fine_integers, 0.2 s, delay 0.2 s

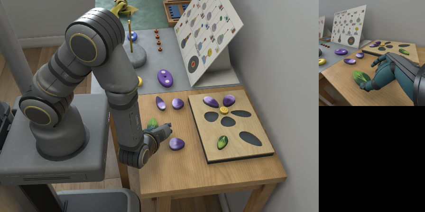R 327 70 47, -21 71 -67, 96 28 0, 36, tips 12 6 104, 13 72 105, 6 36 62. Base. Camera 314 -514 778, 3 68 -73, 100 -4 0
32686,7002,4712,-14375,-19126,-6394,3553,1235,616,10446,1276,7212,10536,554,3645,6216,0,0,0

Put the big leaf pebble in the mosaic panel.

32002,9570,2626,-14379,-19116,-6387,3563,1242,586,10425,1270,7186,10521,555,3646,6227,0,25,-1
